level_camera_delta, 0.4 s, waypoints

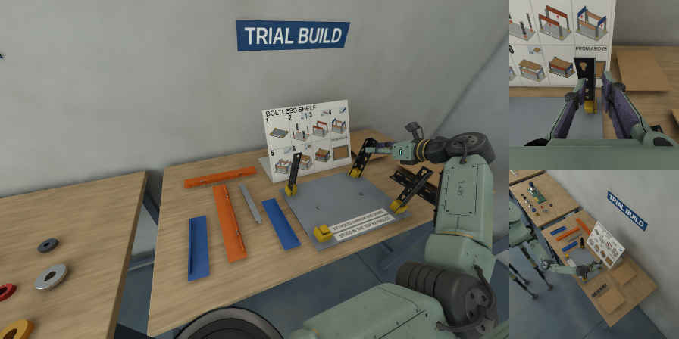R 460 350 557, -28 49 82, 94 -1 33, 26. Base. Head -20 39. Camera 507, 0 63 78, 100 0 0

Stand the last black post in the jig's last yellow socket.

R504363435470500486500 B500500500
